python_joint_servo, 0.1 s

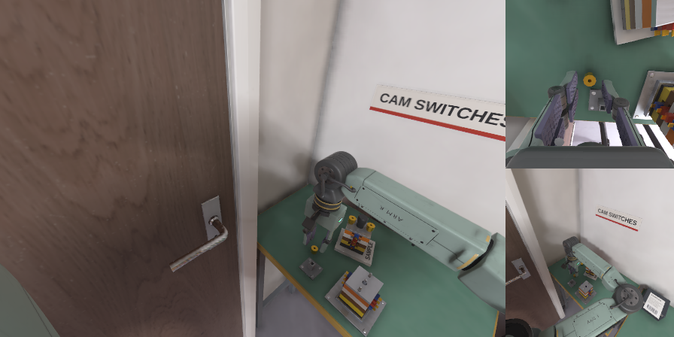R joints 45 95 -80 116 -81 96 -94, 646 101 53, 0 0 -100, -23 -97 0, 33. Torso joints 618. Base. Camera 231 48 548, 70 46 -55, 54 -84 0
arm.servo_j([0.786, 1.653, -1.401, 2.031, -1.422, 1.683, -1.645])
arm.gripper.move(0.033)
torso.move(0.618)
base.move(0.000, 0.000, 0.000)

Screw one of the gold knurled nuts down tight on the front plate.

arm.servo_j([0.786, 1.642, -1.406, 2.031, -1.434, 1.683, -1.764])
arm.gripper.move(0.034)
